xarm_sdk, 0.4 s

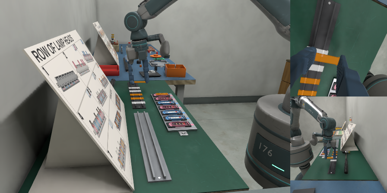R 413 -465 47, -17 4 -99, -95 26 17, 48. Base. Camera 783 357 310, -39 -85 -35, -91 40 2
arm.set_servo_cartesian([413.4, -465.3, 47.3, 170.1, 0.0, -105.2])
arm.set_gripper_position(457)
base.move(0.0, 0.0, 0.0)

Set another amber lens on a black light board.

arm.set_servo_cartesian([381.0, -338.1, 48.6, 172.6, 0.0, -104.8])
arm.set_gripper_position(438)
base.move(0.0, -0.2, 0.0)
